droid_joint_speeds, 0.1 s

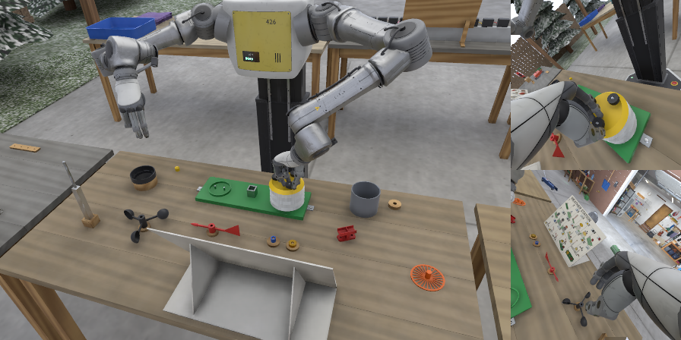R joints 51 62 -37 123 65 -76 35, 626 -217 322, -1 0 -100, 86 50 0, 33, tips 15 26 134, 25 75 135, 7 75 135, -11 44 71. L joints 80 62 -98 106 130 -50 -83, 526 204 121, 0 1 -100, 48 87 1, 17, tips 16 -33 134, 26 -65 135, 7 -67 135, -11 -45 61. Torso joints 793. Base. Camera 1404 447 847, -75 -30 -59, -33 94 -7

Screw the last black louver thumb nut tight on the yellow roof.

[0.00, 0.00, 0.00, 0.01, 0.01, -0.01, 0.01, 0.68, 0.000, 0.000, 0.000, 0.000, 0.000, 0.000, 0.000, 0.000, 0.000, 0.000, 0.000, 0.000, -0.01, -0.51, 0.20, -0.42, -0.21, -1.34, -1.39, 0.98, 0.000, 0.000, 0.000, 0.000, -0.012, 0.007, 0.000, 0.000, 0.000, 0.000, 0.000, 0.000, -0.003, 0.000, 0.000, 0.00]
